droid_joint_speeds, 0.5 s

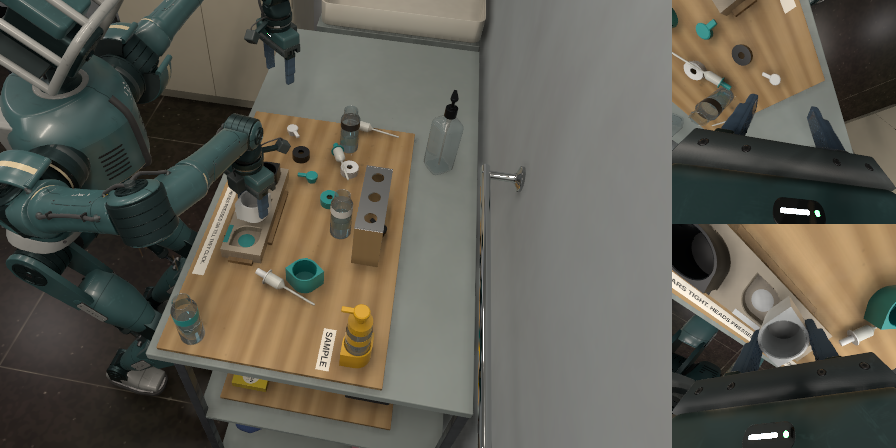R joints 115 16 -109 105 -69 74 24, 389 -12 97, 0 0 -100, 84 -54 1, 57. L joints 131 71 -108 113 -69 104 -87, 370 332 205, 1 0 -100, -76 65 0, 70. Torso joints 261. Base. Camera 681 -761 1004, -9 63 -78, 98 18 3

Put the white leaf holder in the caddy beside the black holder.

[-0.08, -0.22, 0.03, -0.12, -0.03, -0.03, -0.19, 0.57, 0.00, 0.00, 0.00, 0.00, 0.00, 0.00, 0.00, 0.36, 0.002, 0.000, 0.000, 0.000]
